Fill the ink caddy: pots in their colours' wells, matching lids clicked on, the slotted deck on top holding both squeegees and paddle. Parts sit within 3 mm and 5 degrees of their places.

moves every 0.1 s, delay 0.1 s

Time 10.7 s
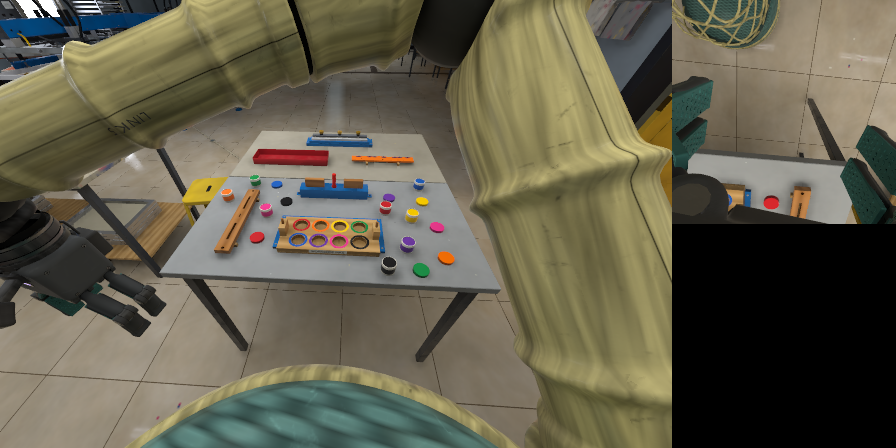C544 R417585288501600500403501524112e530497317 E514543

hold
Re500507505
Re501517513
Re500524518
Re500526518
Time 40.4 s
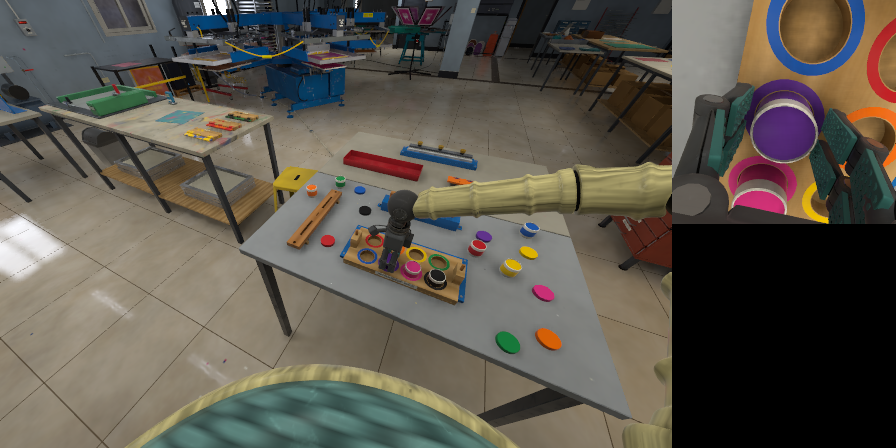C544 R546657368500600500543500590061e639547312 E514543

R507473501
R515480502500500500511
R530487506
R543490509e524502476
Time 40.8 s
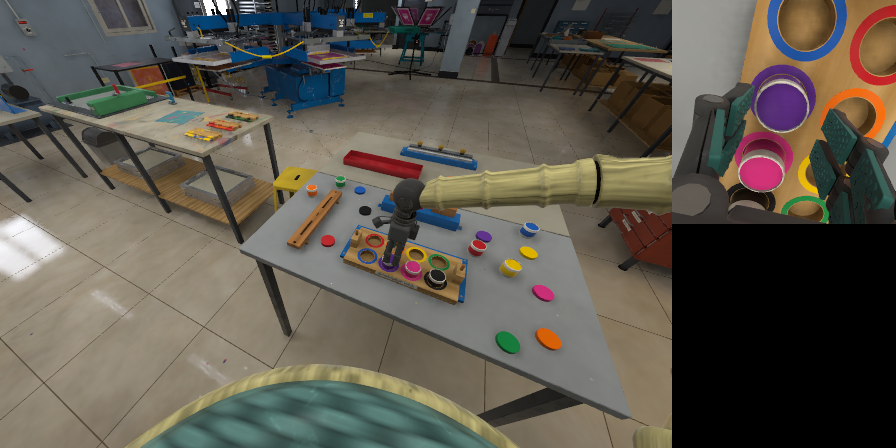C544 R549648369500600500543500590061e642542308 E514543

R550493510e527506473
R551495510
R550497510
R550498511
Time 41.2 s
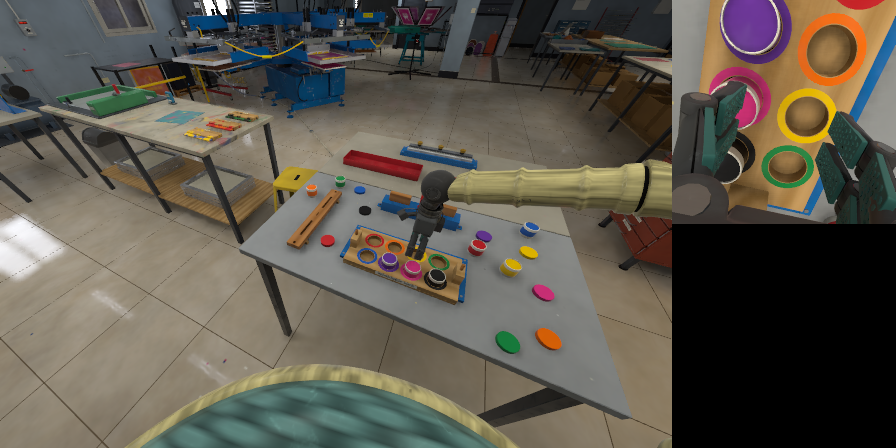C544 R569644373499600500543501590072e652544297 E514543

R551499510
R551500510
R551500510501500499500
R550500510
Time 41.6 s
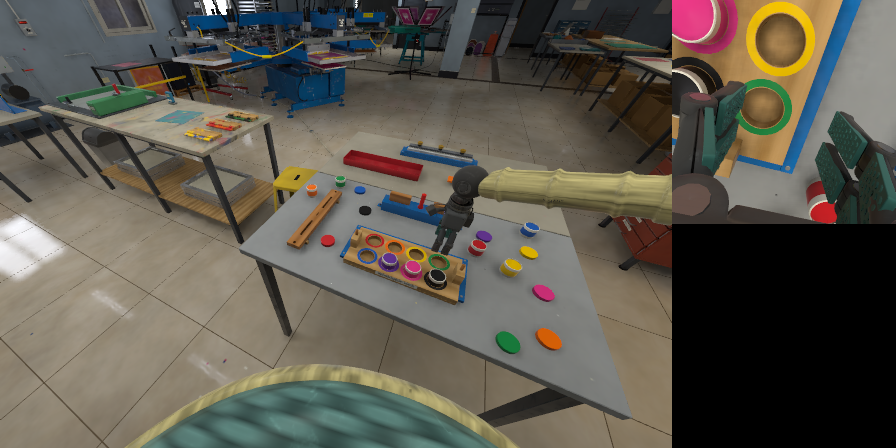C544 R591644377499600499543501590072e660546287 E514543

R550501510
R550503510e511511486
R549504510
R546505510
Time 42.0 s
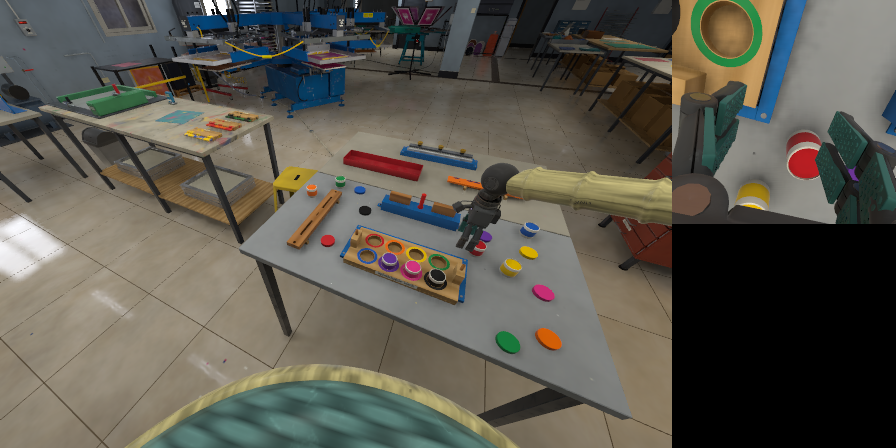C544 R613644381500600500543500590072e666549279 E514543

R535506508
R523507505
R511504502
R502501500
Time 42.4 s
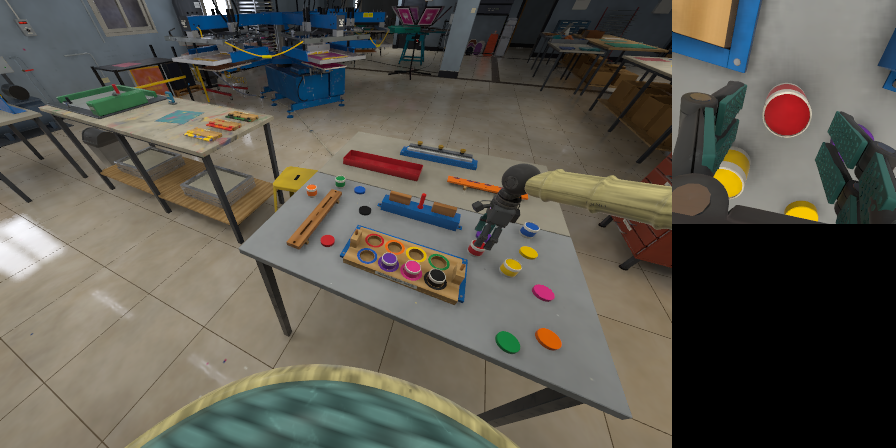C544 R629647385499600500543500590072e668552277 E514543

hold
hold
hold
hold
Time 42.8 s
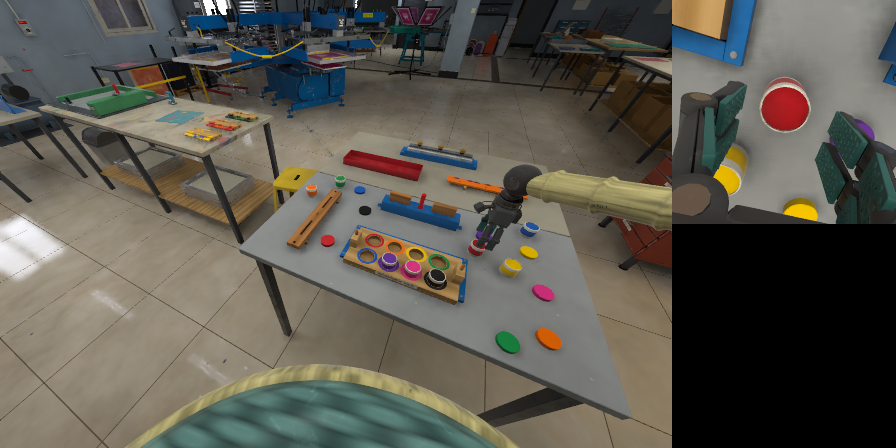C544 R630648385500600500543500590072e668552276 E514543

hold
R498499500
hold
hold
hold
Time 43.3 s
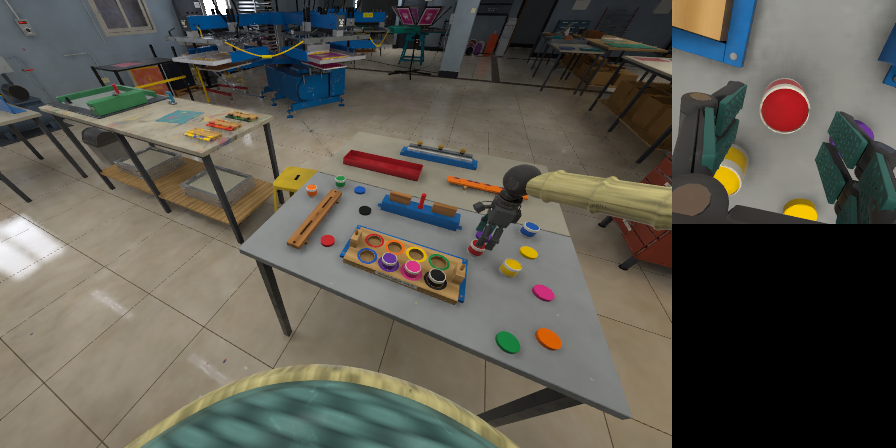C544 R630648385500600500543500590072e668552276 E514543

R499507501
R498514502
R498519501
R499520500
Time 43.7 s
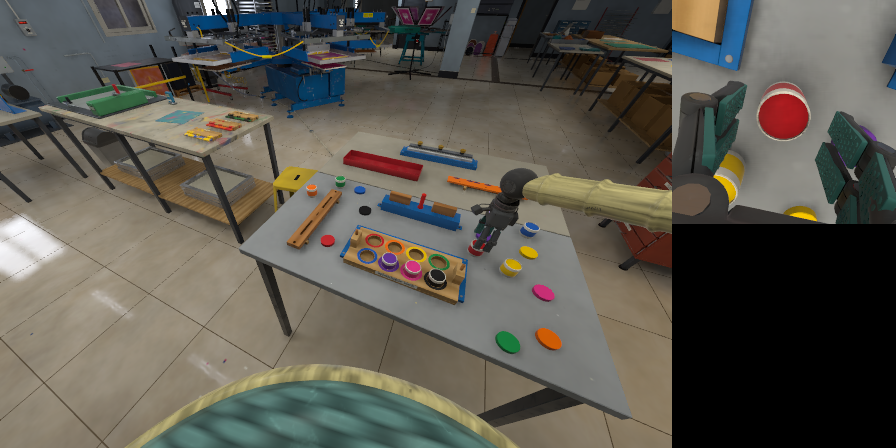C544 R629652385500600500543500590072e668553278 E514543

R500518500
R500513500
R500507500
hold
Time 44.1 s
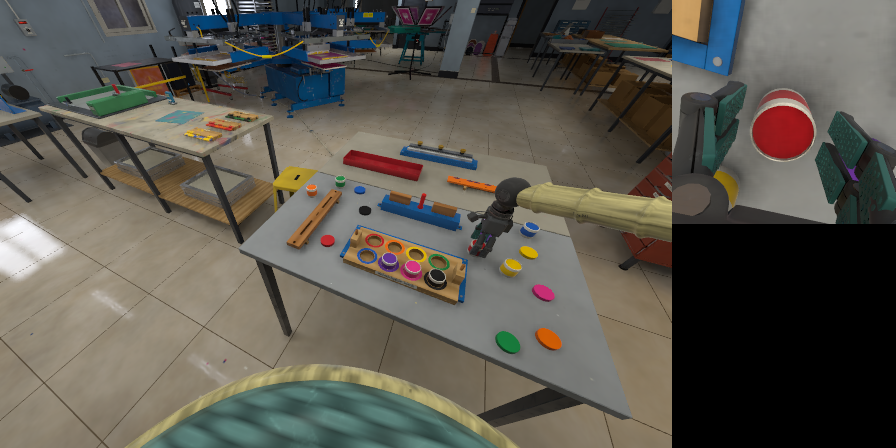C544 R629659385500600500543500590072e667556279 E514543

hold
R499499499500500500472
hold
hold
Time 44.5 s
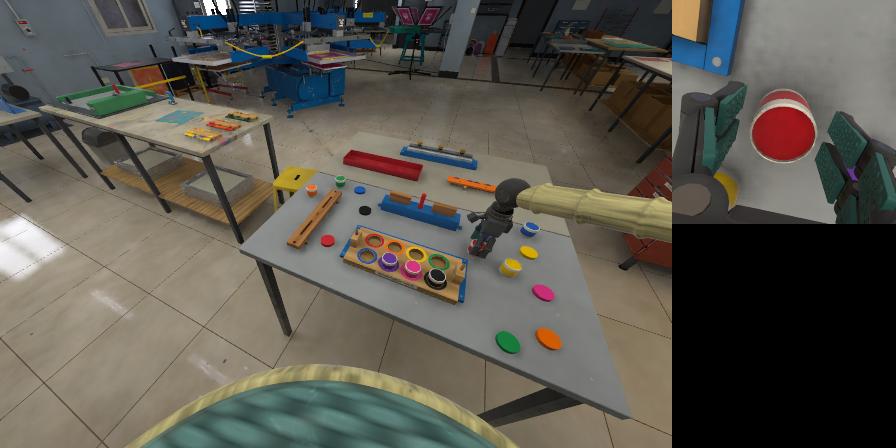C544 R629659385500600500543500590066e667557280 E514543

hold
hold
hold
R497489501500500500490
R491480501500500500490
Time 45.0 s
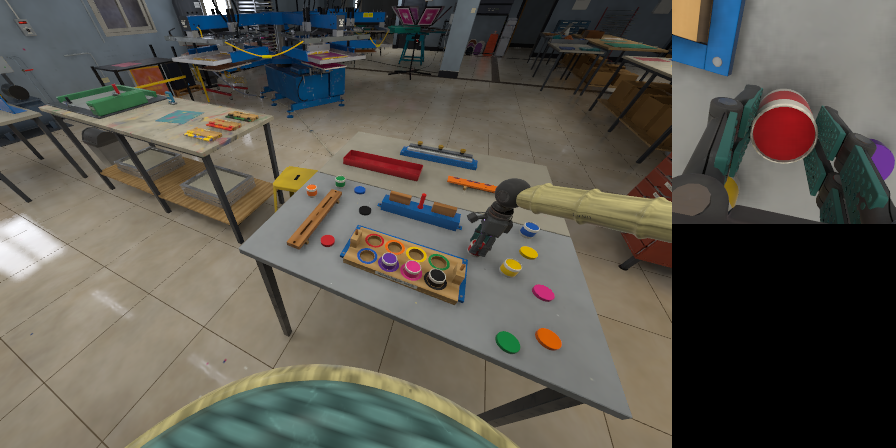C544 R629659385500600500543500590048e667556279 E514543

R476477502500500500490
R461480503
R451484506
R449488506
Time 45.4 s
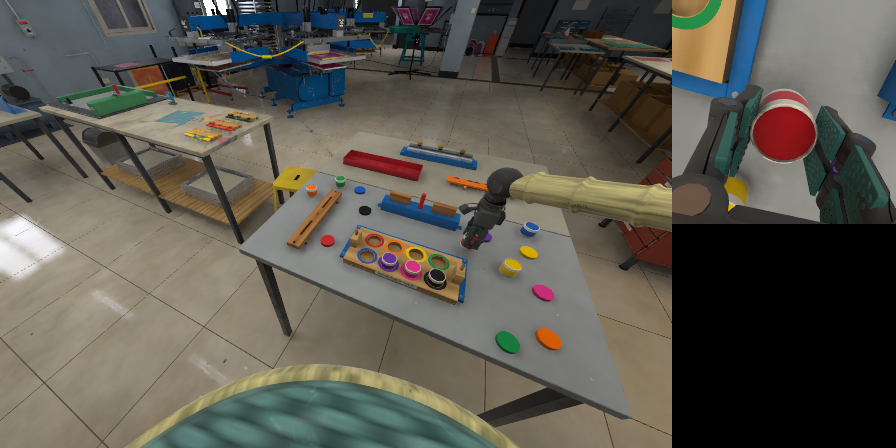C544 R618650387500600500543500590047e665552282 E514543

R448491505e483496524
R449493505
R448495505
R448496505
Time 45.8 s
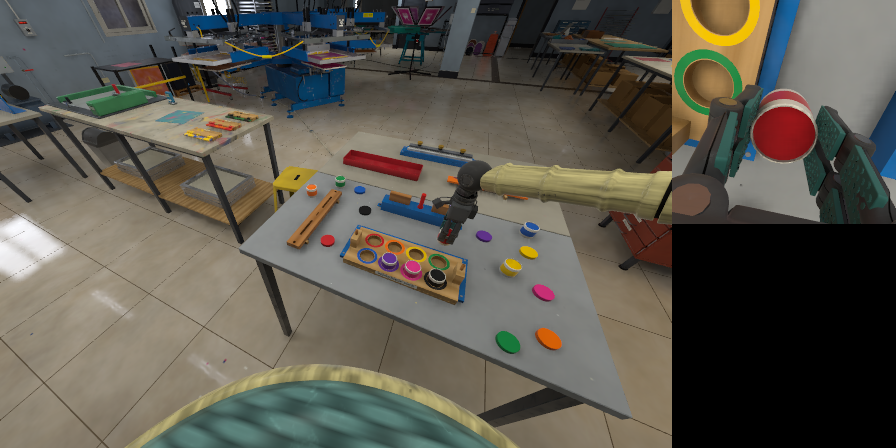C544 R595646389500600500543500590047e658549292 E514543

R448496505
R448497505
R448498505
R447499505
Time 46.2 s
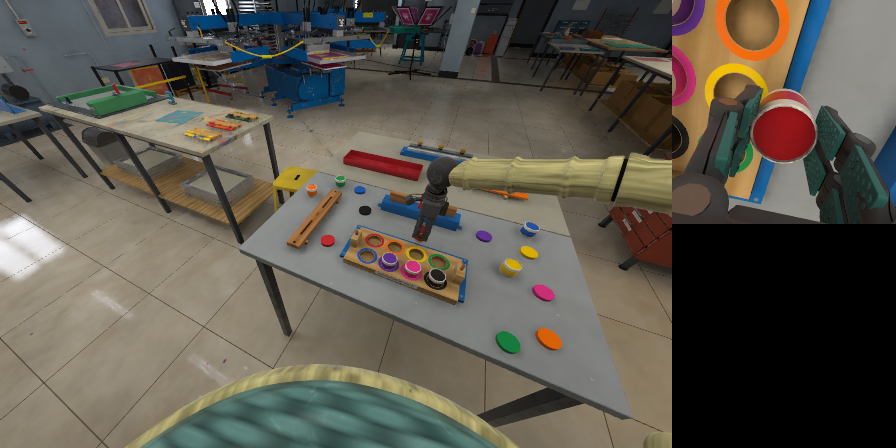C544 R573645391500600500543500590047e648546303 E514543

R447499505
R449500505
R450501505e470503525
R453503505
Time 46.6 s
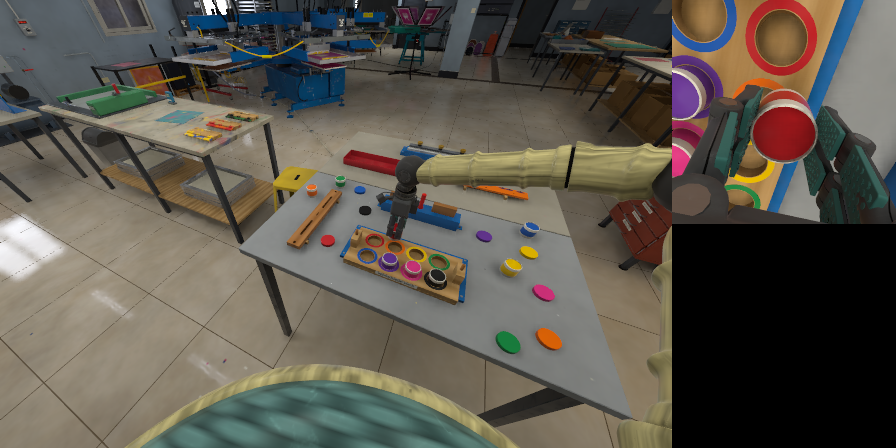C544 R551645393500600500543500590047e635544315 E514543

R464505504
R475506502
R488504501
hold
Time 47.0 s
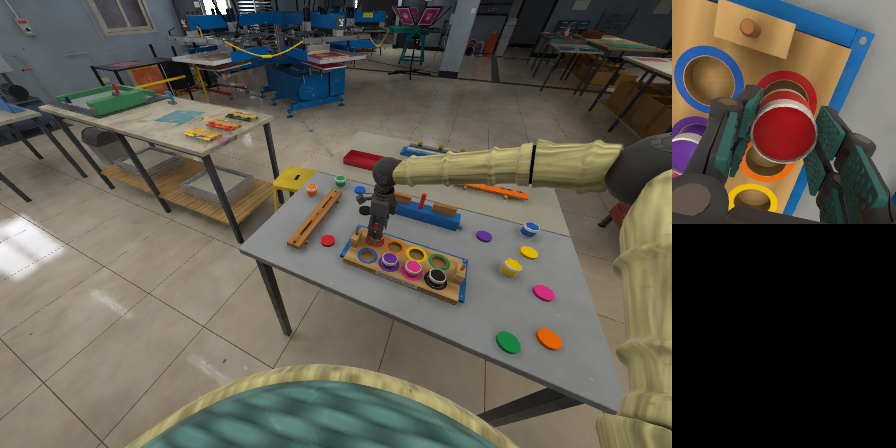C544 R537648395500600500543500590047e624546323 E514543

hold
hold
R500506500
R500512500
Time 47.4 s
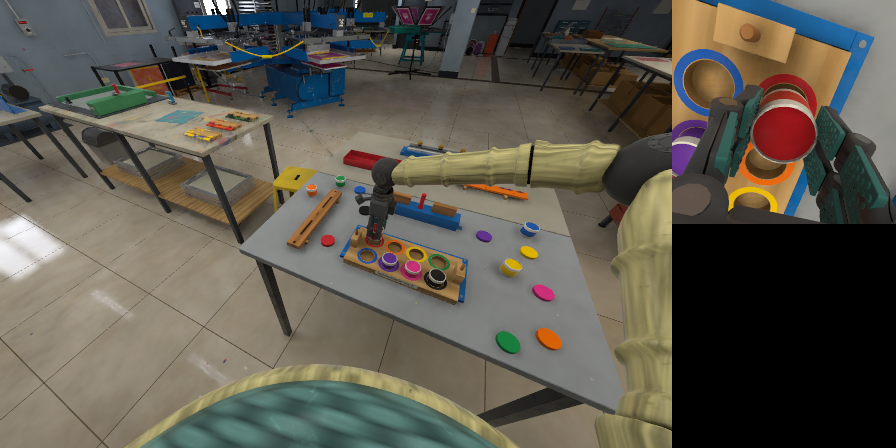C544 R537648395500600500543500590047e624546323 E514543

R501515500
R500514500
R500514499
R500513499500500500513
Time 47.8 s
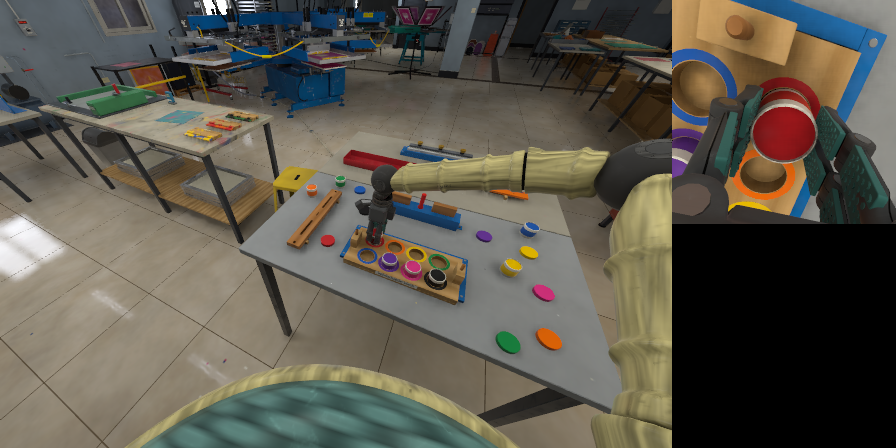C544 R537654395500600500543500590047e623549324 E514543

R500507500
hold
hold
hold
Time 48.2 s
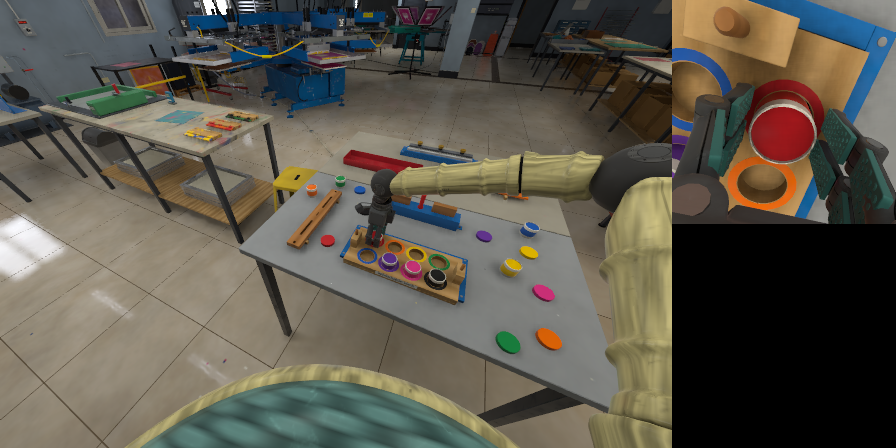C544 R537657395500600500543500590060e623551325 E514543

hold
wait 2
R499487500
R501475499
R508474497
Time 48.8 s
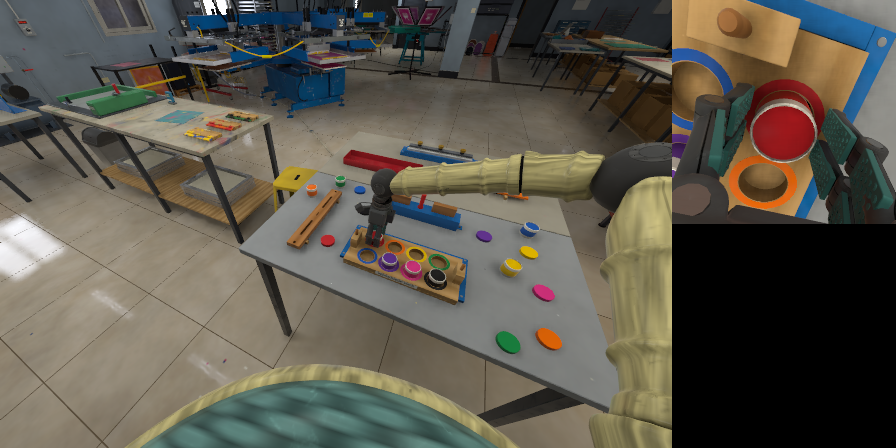C544 R537655395500600500543500590060e623550324 E514543

R519481494500500500511
R534487491
R546491487
R552494485
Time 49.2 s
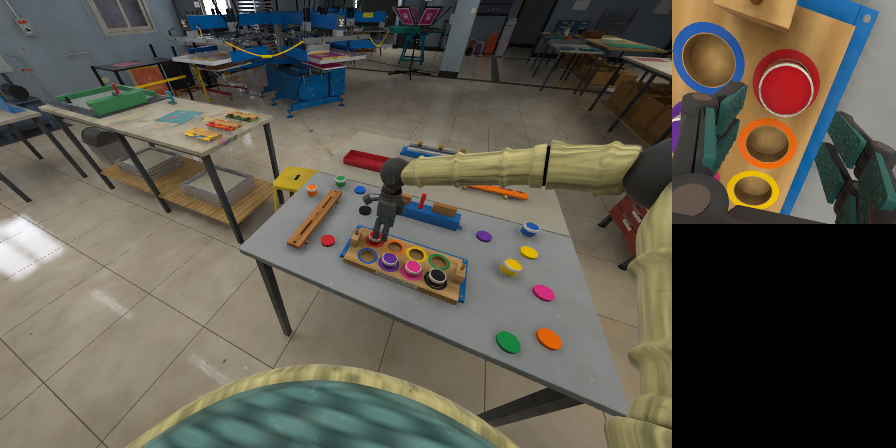C544 R545646393500600500543500590072e630545318 E514543

R553495484
R552497485
R552498485e533503467
R552498485e531504466
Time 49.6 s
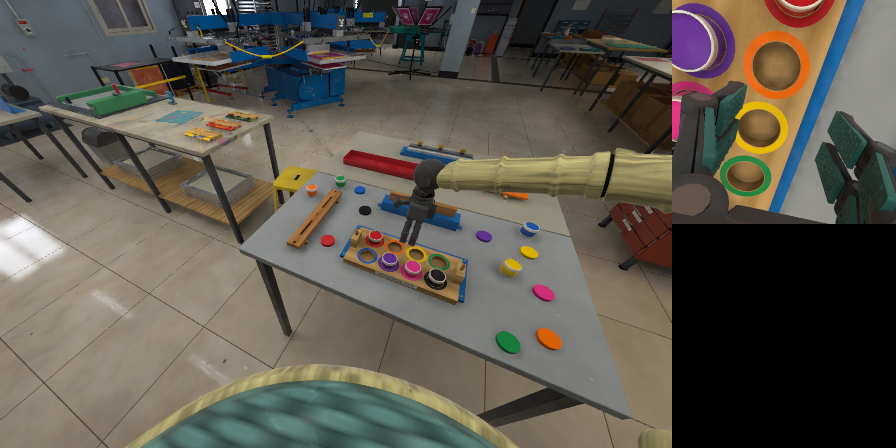C544 R568644386499600500543500590071e646544304 E514543

R552499485e529505466
R553499485
R552499485
R552500484
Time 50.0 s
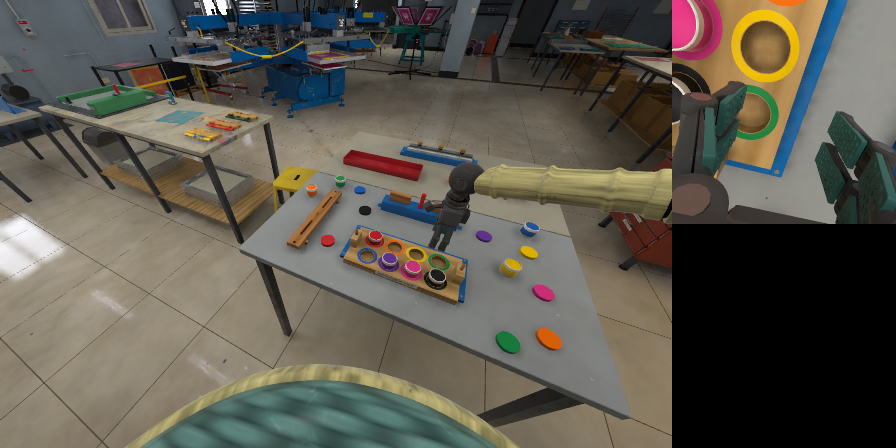C544 R590644380499600500543500590071e659546289 E514543

R552500485
R553501485
R552501485
R551502485
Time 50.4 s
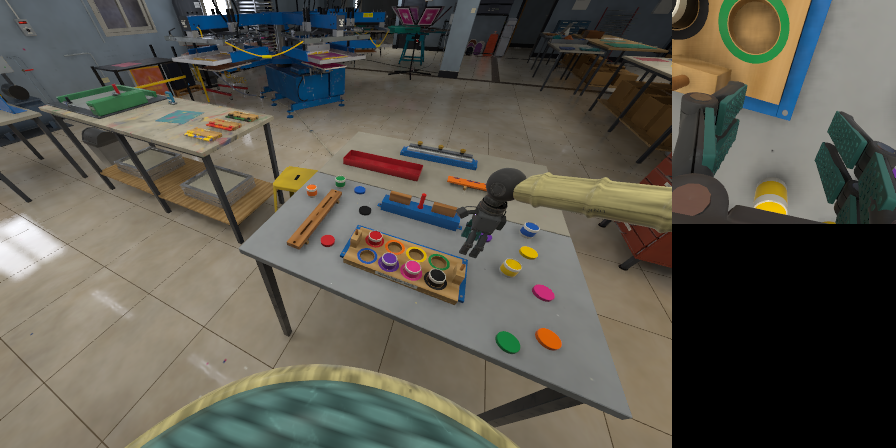C544 R613644373499600500543500590071e669548273 E514543

R552503485500500499500e516511467
R551503486e514512469
R548504486
R537505489
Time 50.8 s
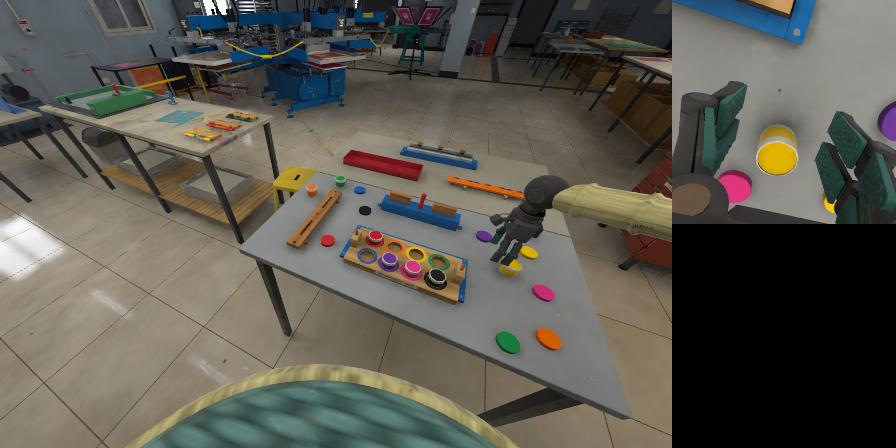C544 R636645367499600500543500590071e676552258 E514543

R525506493
R512504496
hold
hold
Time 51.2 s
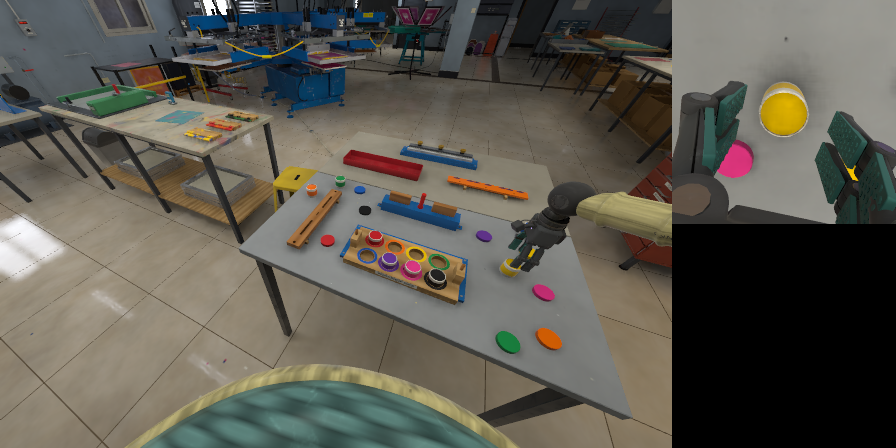C544 R648647363499600500543500590071e678554251 E514543

hold
R499506501
R499513501
R499519501
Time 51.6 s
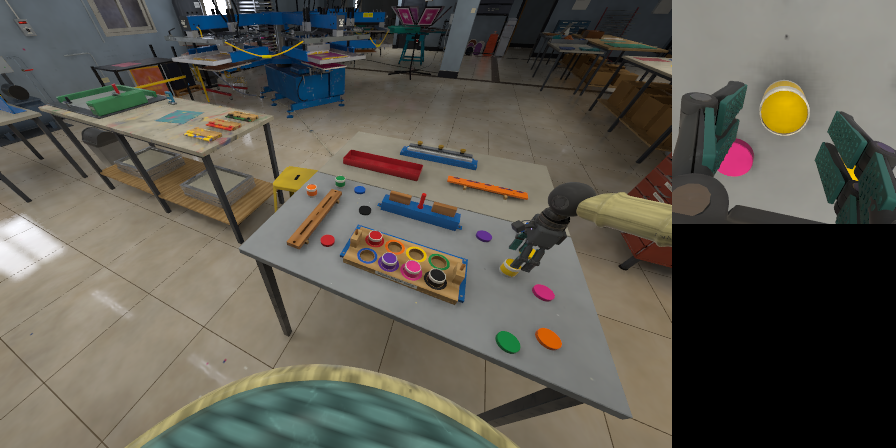C544 R648648363500600500543500590071e678555252 E514543

R499520500
R499518500
R499513500
R499506500
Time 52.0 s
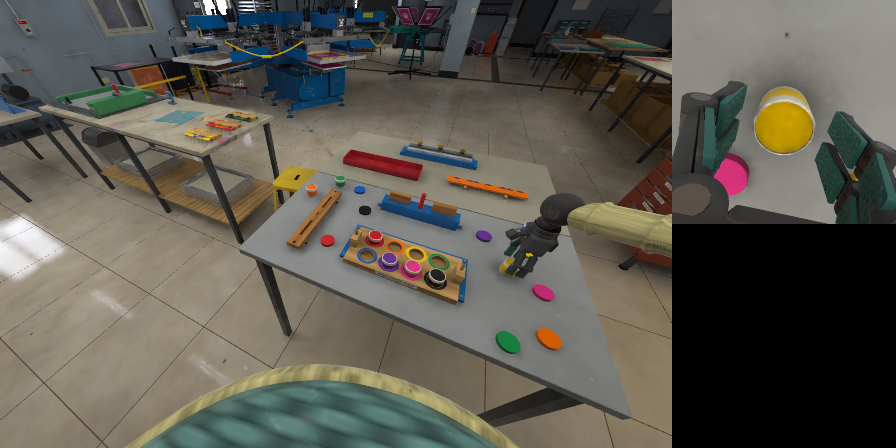C544 R648657363500600500543500590071e678557254 E514543

hold
hold
R499500500500500500472
hold
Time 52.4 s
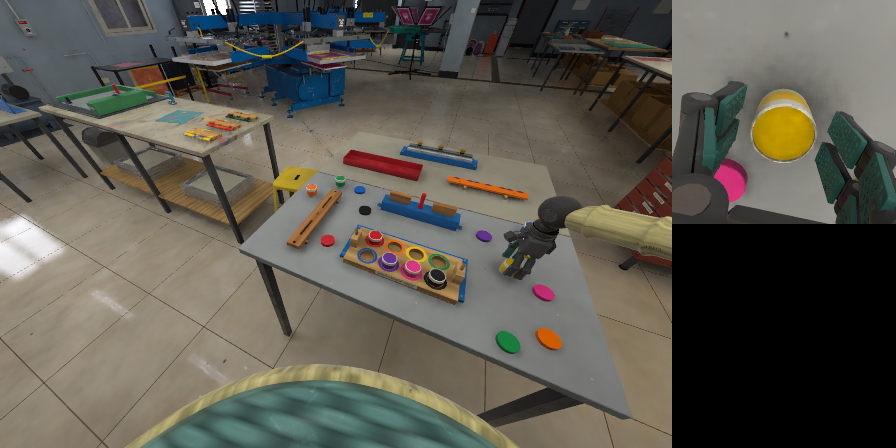C544 R648658363500600500543500590071e678557254 E514543

hold
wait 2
R500499500500500500495
hold
R499499499
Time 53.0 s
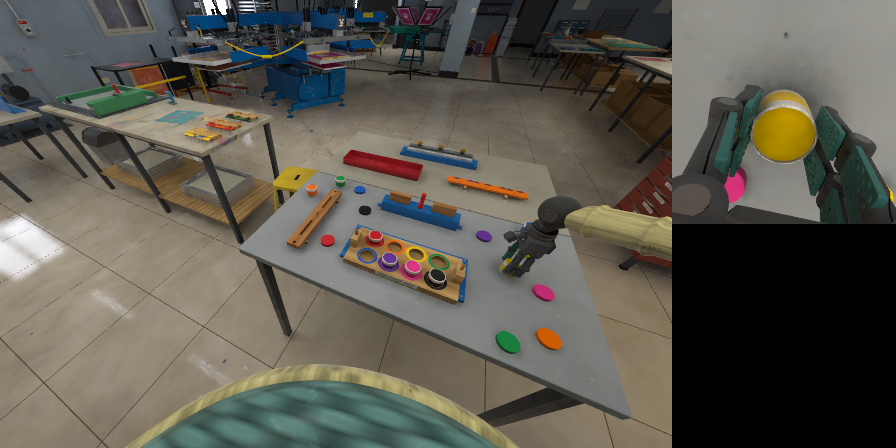C544 R648658363500600500543500590048e678557254 E514543

hold
R497494500500500499490
R493486502
R481478504500500500500
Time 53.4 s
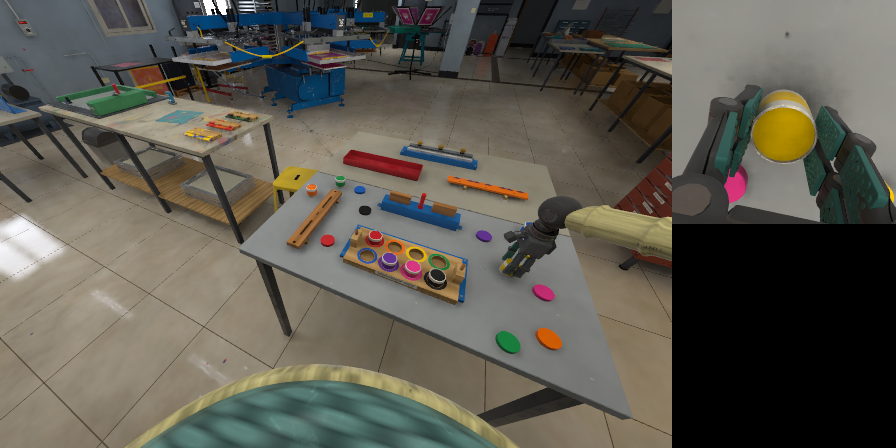C544 R648658363500600500543500590047e678557254 E514543

R466474507
R455474509e492489518
R451476510
R449478510
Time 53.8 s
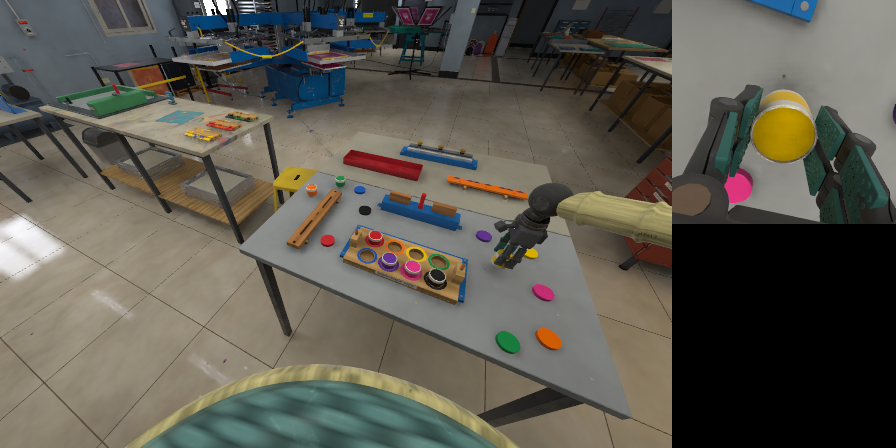C544 R635648366500600500543500590047e676553259 E514543

R449479510
R448480510
R447483510
R446486510
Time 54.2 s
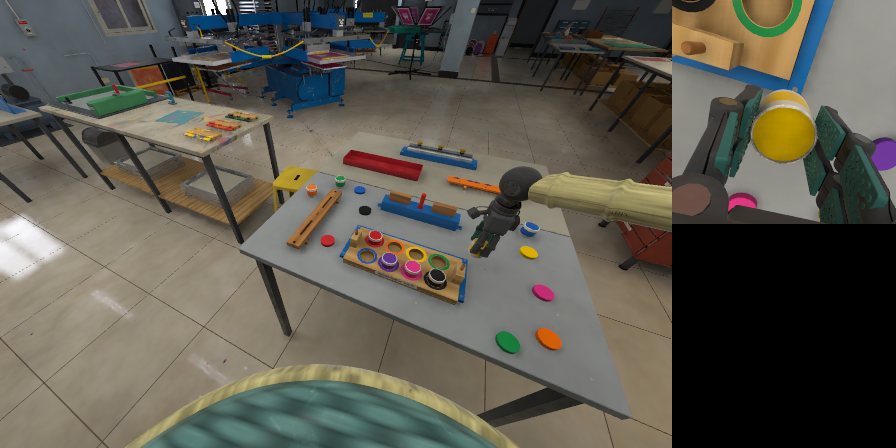C544 R614639370500600500543500590047e670546270 E514543

R446489510e480490531
R446493511e478495534
R447500511
R452510509
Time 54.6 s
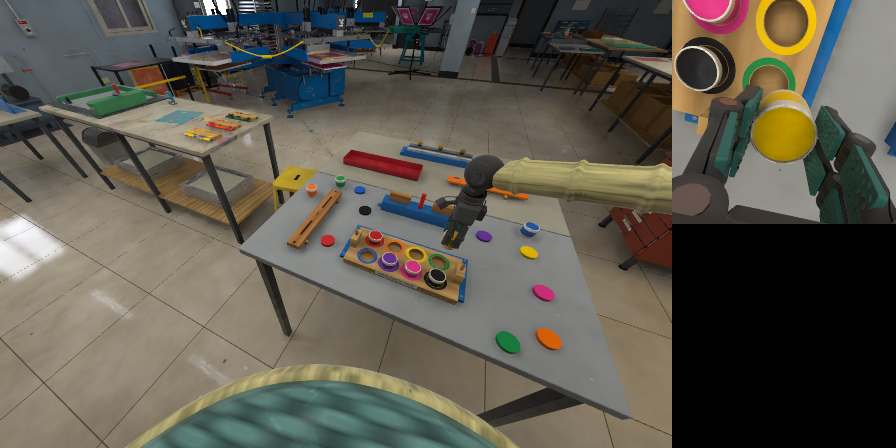C544 R590635375501600500543500590047e661541284 E514543

R460521507
R473526505
R486527503
R496519501
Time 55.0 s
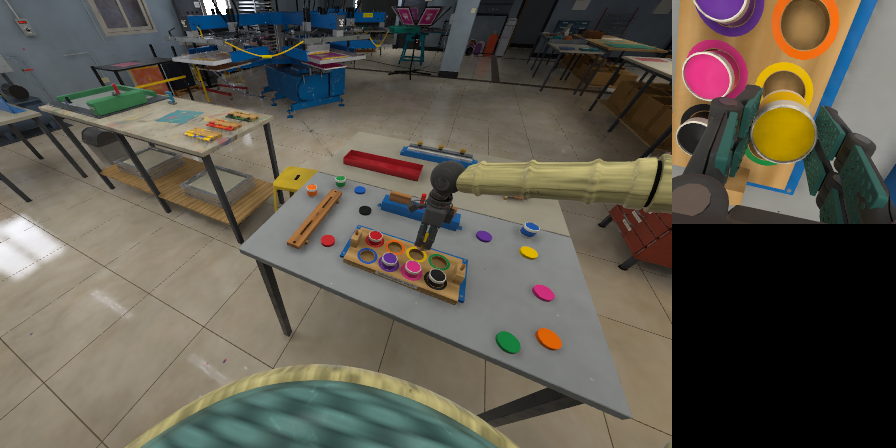C544 R573642378501600500543500590047e652543297 E514543

R499509500
R500501500500500500500
hold
hold
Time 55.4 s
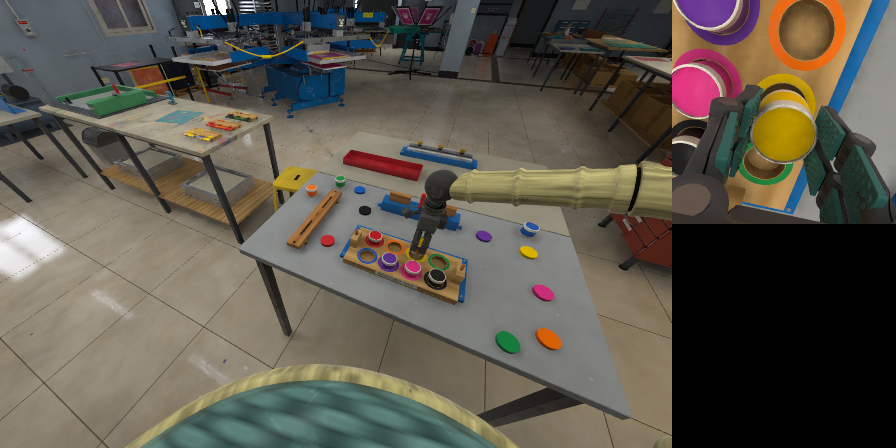C544 R572648378500600500543500590047e651545299 E514543

hold
hold
R500499500
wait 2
R500506499
R500513499
